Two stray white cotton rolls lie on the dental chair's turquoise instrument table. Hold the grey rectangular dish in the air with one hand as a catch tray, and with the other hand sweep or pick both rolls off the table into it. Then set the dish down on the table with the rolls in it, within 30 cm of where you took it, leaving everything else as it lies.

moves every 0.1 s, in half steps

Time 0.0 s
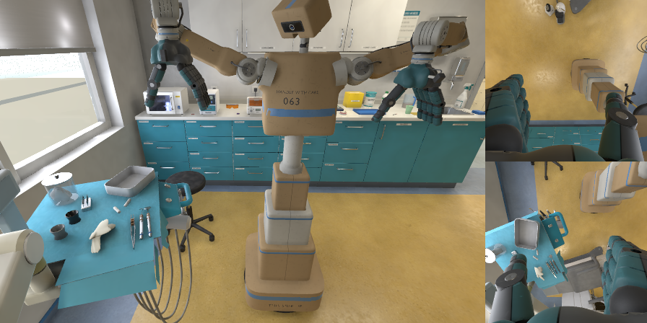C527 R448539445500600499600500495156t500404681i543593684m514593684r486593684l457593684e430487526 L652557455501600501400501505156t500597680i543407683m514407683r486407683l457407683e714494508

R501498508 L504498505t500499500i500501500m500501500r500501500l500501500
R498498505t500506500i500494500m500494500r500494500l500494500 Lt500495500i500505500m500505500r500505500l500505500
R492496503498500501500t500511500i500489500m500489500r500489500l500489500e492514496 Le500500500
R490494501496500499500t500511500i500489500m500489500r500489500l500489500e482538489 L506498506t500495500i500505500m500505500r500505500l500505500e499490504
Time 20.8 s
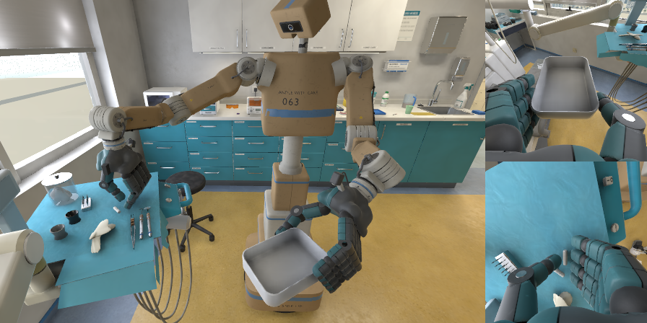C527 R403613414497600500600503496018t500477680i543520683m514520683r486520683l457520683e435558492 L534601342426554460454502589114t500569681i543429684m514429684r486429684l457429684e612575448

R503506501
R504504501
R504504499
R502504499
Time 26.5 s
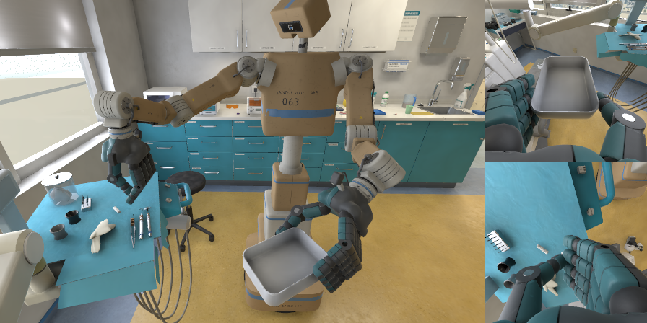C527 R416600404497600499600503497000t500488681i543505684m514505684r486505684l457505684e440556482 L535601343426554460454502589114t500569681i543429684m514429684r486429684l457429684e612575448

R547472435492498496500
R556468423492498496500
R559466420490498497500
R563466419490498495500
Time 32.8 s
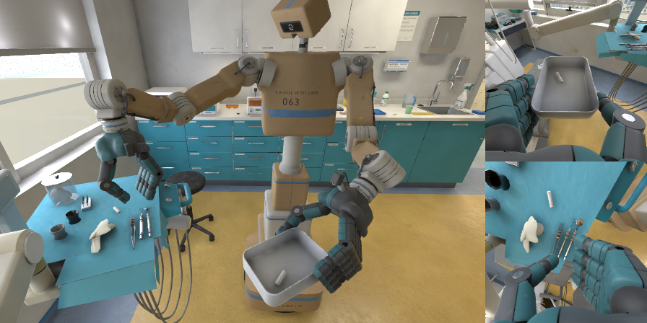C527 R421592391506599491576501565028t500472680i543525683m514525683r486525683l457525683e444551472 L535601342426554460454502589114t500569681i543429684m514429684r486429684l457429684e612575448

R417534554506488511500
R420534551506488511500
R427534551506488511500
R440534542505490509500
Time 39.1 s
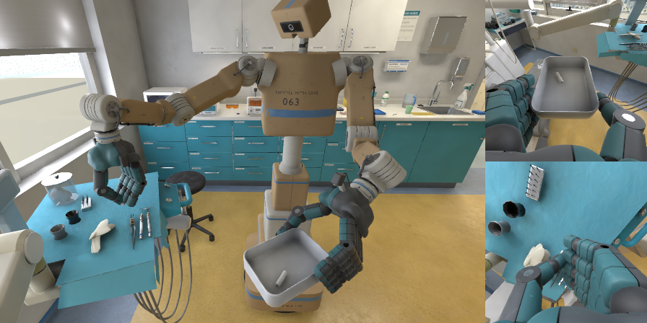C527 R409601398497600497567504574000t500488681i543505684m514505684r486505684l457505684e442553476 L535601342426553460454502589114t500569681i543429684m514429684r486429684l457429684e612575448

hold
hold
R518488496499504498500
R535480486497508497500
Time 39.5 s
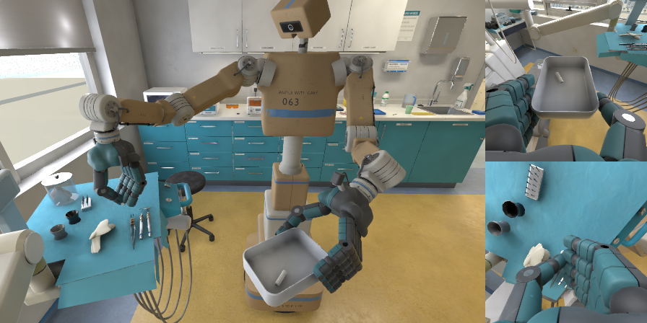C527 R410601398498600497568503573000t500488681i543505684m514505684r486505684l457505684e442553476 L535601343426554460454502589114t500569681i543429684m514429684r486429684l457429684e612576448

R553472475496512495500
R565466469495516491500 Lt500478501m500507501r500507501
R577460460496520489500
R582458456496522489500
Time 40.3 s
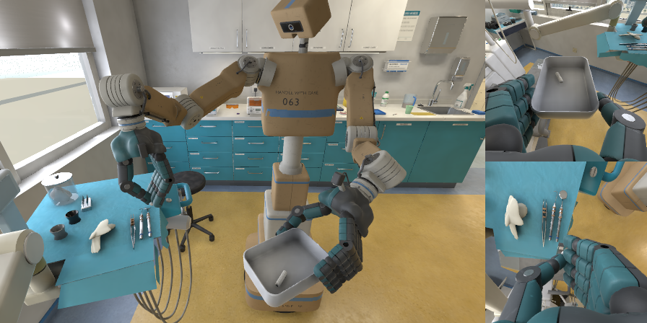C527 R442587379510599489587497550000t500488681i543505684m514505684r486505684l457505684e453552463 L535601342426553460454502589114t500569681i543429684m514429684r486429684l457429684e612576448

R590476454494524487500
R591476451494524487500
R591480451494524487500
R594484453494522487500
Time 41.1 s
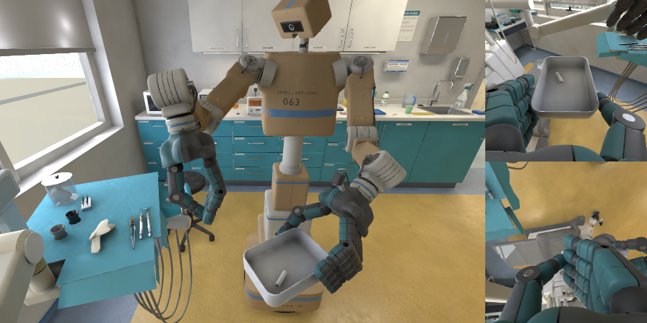C527 R481582356521594475597482516000t500488681i543505684m514505684r486505684l457505684e473553449 L535601342426554460453502589114t500569681i543429684m514429684r486429684l457429684e612576448

R594502453494524487500
R594506453494524487500
R590510454492524488500
R588516455492524488500
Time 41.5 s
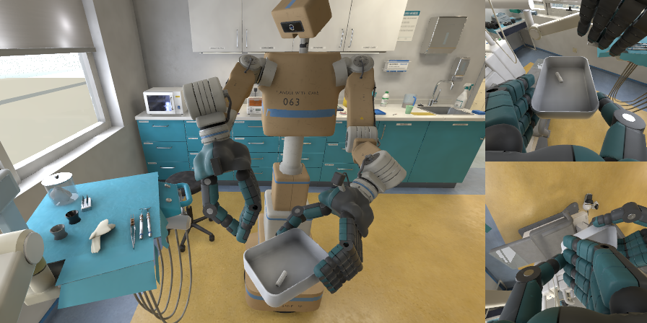C527 R501584344524591467596474499000t500488681i543505684m514505684r486505684l457505684e485554444 L535601342426554460453502589114t500569681i543429684m514429684r486429684l457429684e612576448

R583522458494522489500
R574524464495518491500
R557530474494514494500
R537532485494510496500
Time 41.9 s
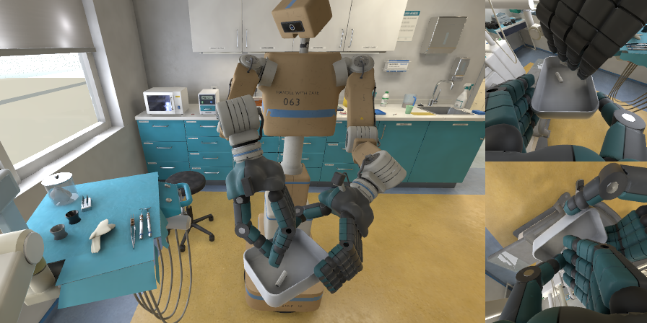C527 R516590335525588460593467486000t500488681i543505684m514505684r486505684l457505684e496555442 L535601342426553460453502588114t500569681i543429684m514429684r486429684l457429684e612576448

R518528496497506497500
R505520502
R502510506
hold
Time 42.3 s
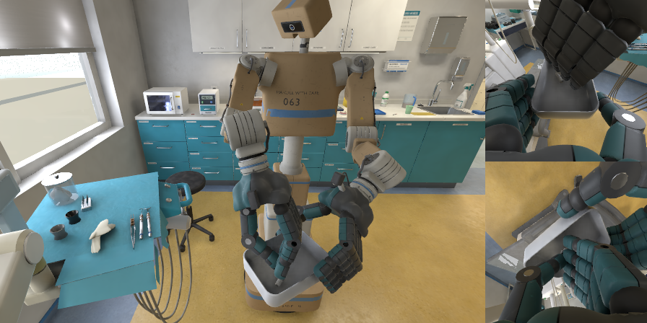C527 R518595333525588459592466484000t500488681i543505684m514505684r486505684l457505684e498558442 L535601342426554460453502589114t500569681i543429684m514429684r486429684l457429684e612576448

hold
hold
Rt500505497i500499499m500499499r500499499l500499499
Rt500496499i500508500m500508500r500508500l500508500
Rt500486500i500517500m500513500r500513500l500517500
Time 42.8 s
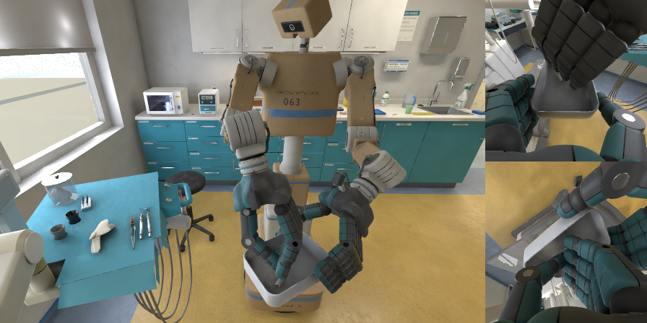C527 R519595333525587459593466484000t500487680i543508684m514508684r486508684l457508684e498558442 L535601342426553460453502589114t500569681i543429684m514429684r486429684l457429684e612576448

Rt500483500i500514499m500519500r500519500l500514499
Ri500514499l500514499
Ri500510500m500510500r500510500l500510500
hold
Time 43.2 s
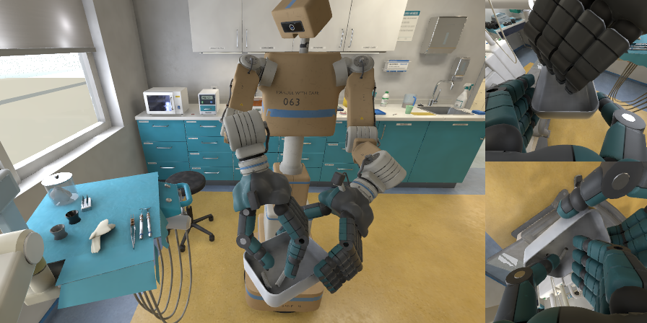C527 R519595333525587459593466484026t500473681i543525684m514525684r486525684l457525684e498558442 L535601342426553460453502589114t500569681i543429684m514429684r486429684l457429684e612576448

Ri500503500m500503500r500503500l500503500
hold
hold
R502490506
R502478506
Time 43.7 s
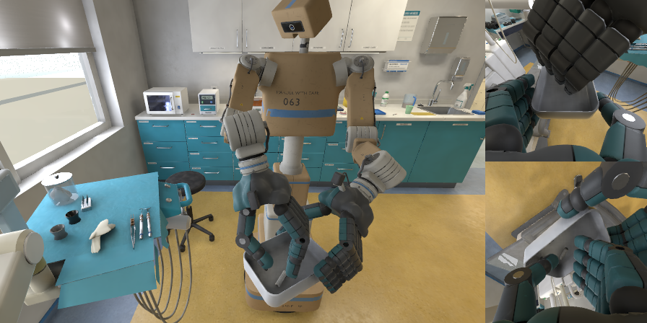C527 R518595333525587459593466484029t500471681i543526684m514526684r486526684l457526684e498558442 L535601342426553460453502589114t500569681i543429684m514429684r486429684l457429684e612576448

R503464508502504499500
R502458512506510498500
R501458516509518495500
R500462519511524494500
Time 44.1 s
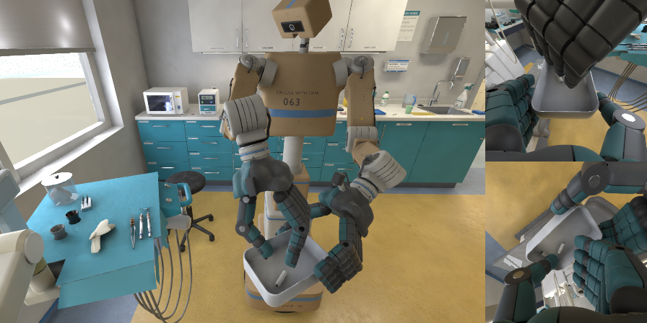C527 R518588335524588460590464476030t500471681i543526684m514526684r486526684l457526684e497555441 L535601342426553460454502589114t500569681i543429684m514429684r486429684l457429684e612576448

R499466522513528494500
R500474523515530495500
R498482524515532495500
R500488523514532493500
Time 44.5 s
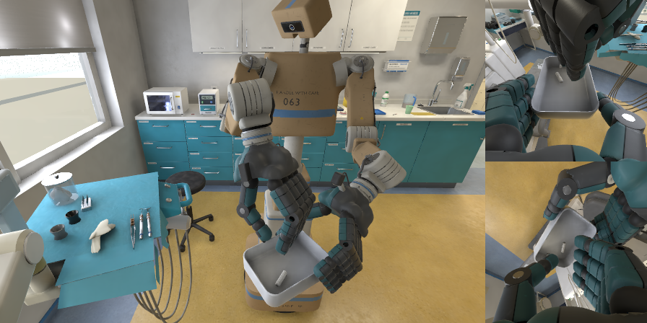C527 R517582339520591464580464453030t500471681i543526684m514526684r486526684l457526684e498553440 L535601342426553460454502589114t500569681i543429684m514429684r486429684l457429684e612576448

R500494523514530493500
R500498523516530492500
R500504523516532492500
R498508524514532493500
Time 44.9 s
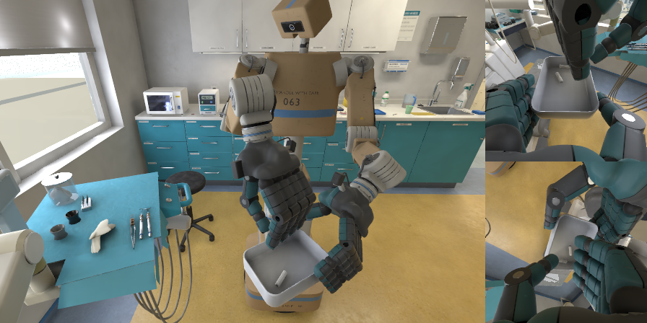C527 R517583343517594470564466431030t500471681i543526684m514526684r486526684l457526684e498552440 L535601342426553460454502589114t500569681i543429684m514429684r486429684l457429684e612576448

R498512524514528493500
R499514522513526494500
R500514519511522496500
R501512516509516497500
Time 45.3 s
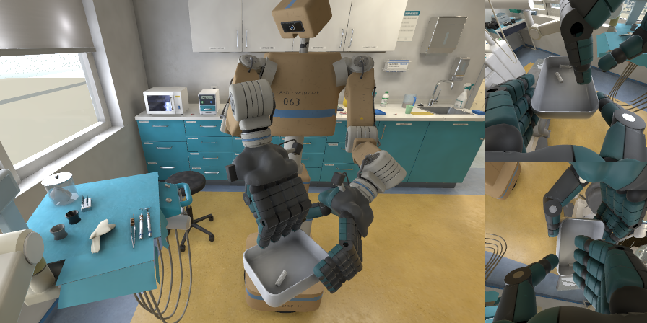C527 R516587347516596476547471417030t500471681i543526684m514526684r486526684l457526684e498554441 L535601342426553460454502589114t500569681i543429684m514429684r486429684l457429684e612576448

R501504510506510498500
R503500508
hold
hold
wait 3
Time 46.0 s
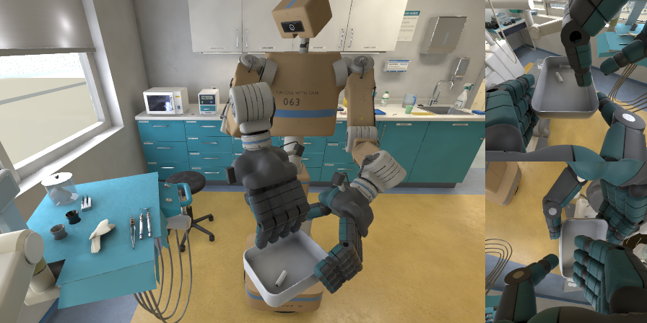C527 R516588348516596478543473414030t500471681i543526684m514526684r486526684l457526684e498554441 L535601342426553460454502589114t500569681i543429684m514429684r486429684l457429684e612576448

R502496506
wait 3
R504504505
R504512505
R504522505
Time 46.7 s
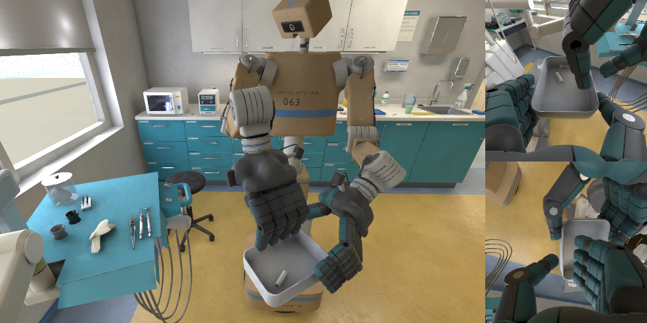C527 R516590348516596478543473414030t500471681i543526684m514526684r486526684l457526684e498555441 L535601342426553460454502589114t500569681i543429684m514429684r486429684l457429684e612576448

R504528505
R504530505
R504528505t500504500i500497500m500497500r500497500l500497500
R504522505t500506500i500495500m500495500r500495500l500495500
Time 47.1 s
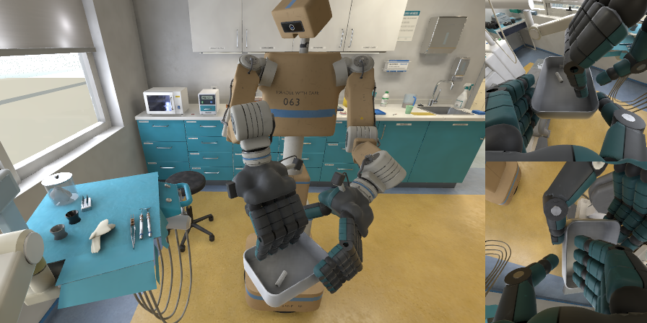C527 R516598348516596478543473414027t500472681i543525684m514525684r486525684l457525684e499558443 L535601342426554460453502589114t500569681i543429684m514429684r486429684l457429684e612576448

R504514505t500505500i500495500m500495500r500495500l500495500
R504504505t500503499i500499500m500499500r500499500l500499500
Rt500509497i500496499m500496499r500496499l500496499
Rt500503499i500499500m500499500r500499500l500499500
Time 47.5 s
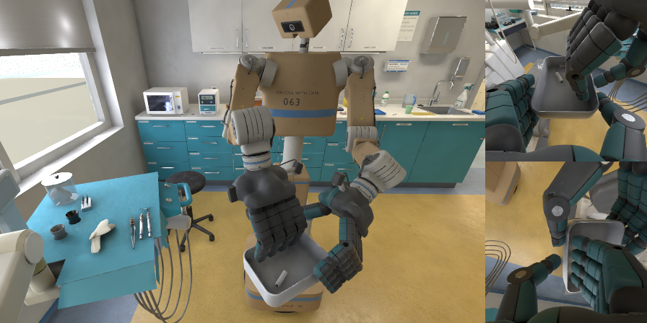C527 R516599348516596478543473414018t500478680i543521683m514521683r486521683l457521683e499560443 L535601342426553460454502589114t500569681i543429684m514429684r486429684l457429684e612576448

Rt500507498i500497499m500497499r500497499l500497499
Rt500502501i500496500m500496500r500496500l500496500
Rt500502501
Rt500502502i500496501m500496501r500496501l500496501
Rt500503501i500496501m500496501r500496501l500496501
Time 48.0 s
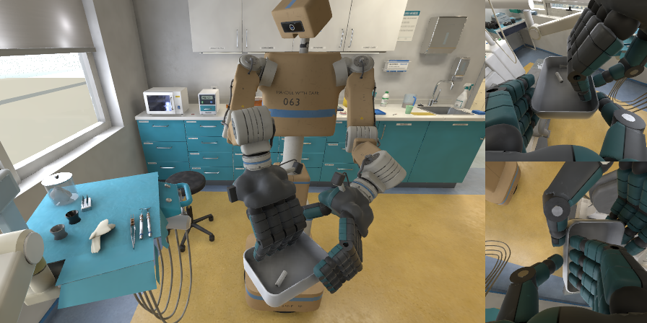C527 R516599348516596478543473414010t500481680i543517683m514517683r486517683l457517683e499560443 L535601342426553460454502589114t500569681i543429684m514429684r486429684l457429684e612576448

Rt500504500i500496500m500496500r500496500l500496500
Rt500505500i500494500m500494500r500494500l500494500
Rt500505500i500494500m500494500r500494500l500494500
Rt500505500i500495500m500495500r500495500l500495500
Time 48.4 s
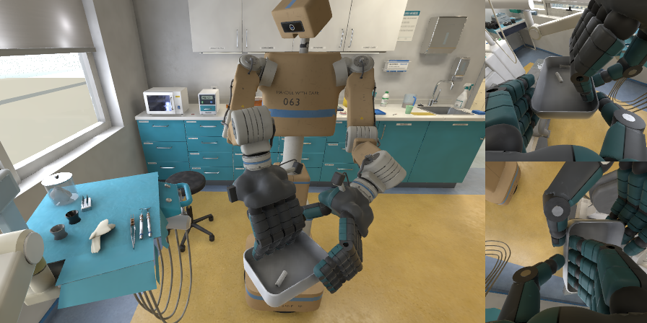C527 R516599348516596478543473414001t500485680i543511684m514511684r486511684l457511684e499560443 L535601342426553460453502589114t500569681i543429684m514429684r486429684l457429684e612576448

Rt500505498i500498499m500498499r500498499l500498499
Rt500514493i500495497m500495497r500495497l500495497
Rt500523487i500491495m500491495r500491495l500491495
Rt500524487i500490495m500490495r500490495l500490495
Ri500489496m500489496r500489496l500489496 L502496506
Rt500523488
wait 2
Lt500483502i500506501m500505501r500505501l500506501
Lt500494501i500502500m500502500r500502500l500502500
Lt500501500i500499500m500499500r500499500l500499500
Lt500501500i500499500m500499500r500499500l500499500
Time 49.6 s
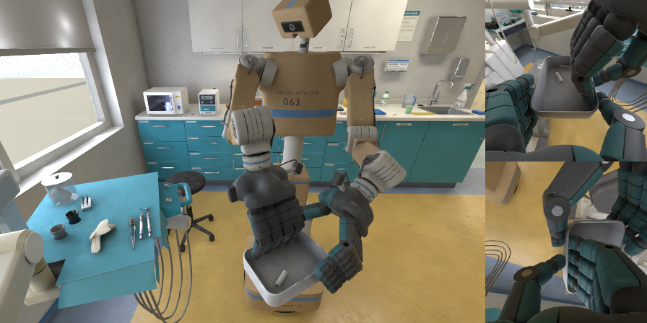C527 R516599348516596478543473414000t500487679i543510683m514510683r486510683l457510683e499560443 L535601342426553460454502589117t500570681i543427684m514427684r486427684l457427684e612576448

Lt500502500i500498500m500498500r500498500l500498500
Lt500502500i500498500m500498500r500498500l500498500
Lt500508500i500494500m500494500r500494500l500494500
Lt500516499i500489500m500489500r500487500l500489500
Lt500517500i500491501m500491501r500485500l500491501
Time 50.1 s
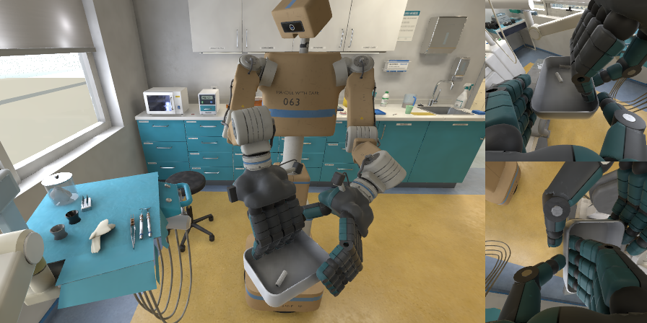C527 R516599348516596478543473414000t500487679i543510683m514510683r486510683l457510683e499560443 L535601342426553460454502589134t500579681i543419684m514419684r486419684l457419684e612576448

Li500491500m500491500l500491500
R501496504 Lt500510499i500495499m500495499r500495499l500495499
Li500497499m500497499r500497499l500497499
L505494507
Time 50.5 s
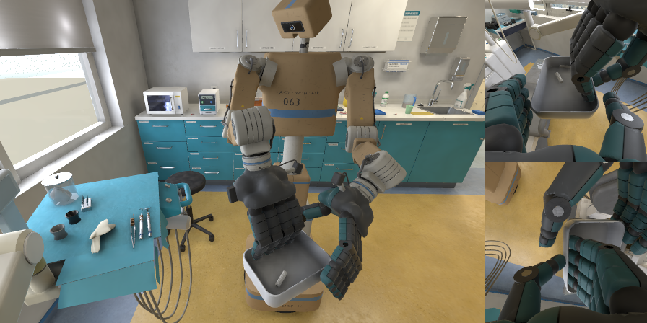C527 R516599348516596478543473414000t500487679i543510683m514510683r486510683l457510683e499560443 L535601342426553460454502589153t500591681i543412684m514412684r486412684l457412684e612576448

L512490511
L522482516
L533474522
R501494508500498500500 L543468525
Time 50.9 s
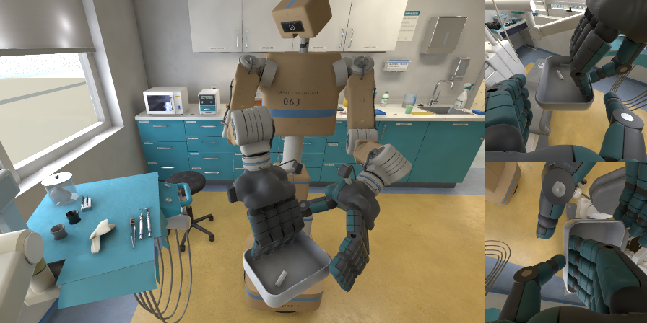C527 R516599348516596478543473414000t500487679i543510683m514510683r486510683l457510683e499560443 L540597345426553459453502588154t500591681i543412683m514412683r486412683l457412683e614579450

R489496517500496500500 L549462532
R469496526498494501500 L552458533
R446498540498490501500 L551460531
R431496552500488500500 L543464527
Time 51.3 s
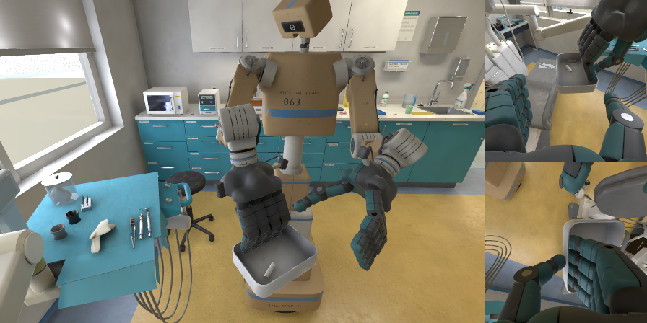C527 R508599354517596478548473417000t500487679i543510683m514510683r486510683l457510683e493564446 L551590351426553459453502588154t500592680i543412683m514412683r486412683l457412683e621584453

R415498561500486500500 L533472522
R410498563500484500500 L523480517
R409500566500482500500 L514488510
R409498566500482500500
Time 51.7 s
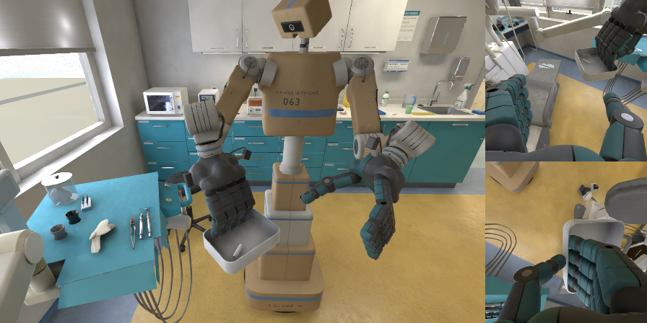C527 R488600368519596479558472424000t500487679i543510683m514510683r486510683l457510683e477570456 L555586354426553460453502588154t500592680i543412683m514412683r486412683l457412683e625585454

R409498566503484501500
R410496563503484501500
R410496565500484500500
R410496565500484500500
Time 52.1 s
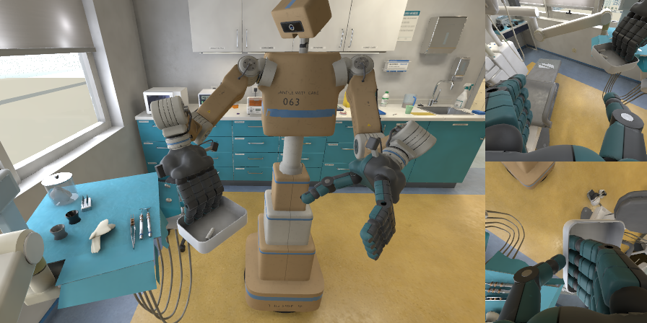C527 R468600381521596482567472432000t500487679i543510683m514510683r486510683l457510683e459569468 L555586353426553460454502589154t500592680i543412683m514412683r486412683l457412683e625585454

R410496565500484500500
R412496563500484500500
R410498563501484502500
R410496565501484502500
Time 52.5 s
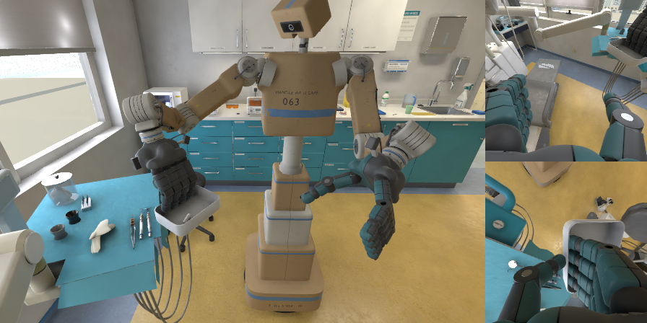C527 R448600395523596485576473441000t500487679i543510683m514510683r486510683l457510683e444564482 L555586354426553460454502589154t500591680i543412683m514412683r486412683l457412683e625585453

R412496564500484500500
R410496565500484500500
R410496565501484502500
R412496564499484503500
